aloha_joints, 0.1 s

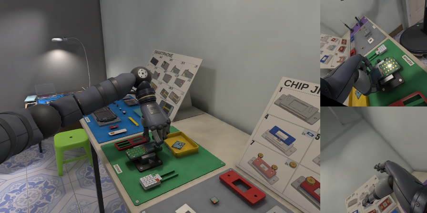R joints 39 45 -41 133 -18 -42 142, 531 -84 284, 52 85 9, 76 -51 41, 96, tips 15 -12 123, 21 106 124, 4 106 125, -13 107 122, -28 104 102. L joints 39 69 -16 67 103 -104 -83, 457 527 44, 0 0 -100, -23 97 0, 13, tips 17 -27 106, 17 -65 107, 6 -44 74, -10 -40 66, -21 -39 59. Torso joints 554. Camera 314 -10 406, 28 88 -38, 95 -30 1
[0.682, 1.202, -0.286, 1.171, 1.794, -1.813, -1.449, 0.13, 0.017, -0.027, 0.106, 0.017, -0.065, 0.107, 0.006, -0.044, 0.074, -0.010, -0.040, 0.066, -0.021, -0.039, 0.059, 0.679, 0.778, -0.708, 2.330, -0.323, -0.741, 2.478, 1.00, 0.015, -0.012, 0.123, 0.021, 0.106, 0.124, 0.004, 0.106, 0.125, -0.013, 0.107, 0.122, -0.028, 0.104, 0.102, 0.554]

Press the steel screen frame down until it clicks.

[0.677, 1.203, -0.285, 1.173, 1.795, -1.808, -1.447, 0.13, 0.017, -0.027, 0.106, 0.017, -0.065, 0.107, 0.006, -0.043, 0.074, -0.010, -0.040, 0.066, -0.021, -0.039, 0.059, 0.679, 0.778, -0.708, 2.330, -0.322, -0.741, 2.478, 1.00, 0.015, -0.012, 0.123, 0.021, 0.106, 0.124, 0.004, 0.106, 0.125, -0.013, 0.107, 0.122, -0.028, 0.104, 0.102, 0.554]
